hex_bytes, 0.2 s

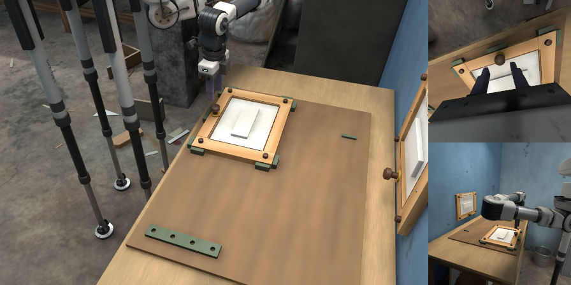R -10 633 919, 0 100 0, 44 0 90, 45. Base. Camera 1594, -1 68 74, 100 2 0

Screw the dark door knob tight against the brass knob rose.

85D80563280080080045A800800800
